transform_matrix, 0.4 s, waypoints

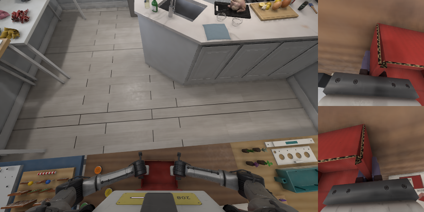R 51 -121 46, -28 1 -96, 0 -100 -1, 9. L 55 115 35, -25 0 -97, -1 -100 0, 9. Base. Head 0 69. Camera 216 0 923, 36 0 -93, 0 -100 0
right matrix: 0.961 -0.005 -0.275 0.051 -0.003 -1.000 0.007 -0.121 -0.275 -0.006 -0.961 0.046; gripper: 0.009
left matrix: 0.968 -0.006 -0.253 0.055 -0.007 -1.000 -0.002 0.115 -0.252 0.003 -0.968 0.035; gripper: 0.009
base: 0.000 0.000 0.000
head: 0.002 1.199

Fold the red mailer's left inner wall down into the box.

right matrix: 0.961 -0.005 -0.275 0.050 -0.004 -1.000 0.003 -0.122 -0.275 -0.002 -0.961 0.035; gripper: 0.008
left matrix: 0.962 -0.010 -0.272 0.054 -0.010 -1.000 0.001 0.115 -0.272 0.001 -0.962 0.030; gripper: 0.008
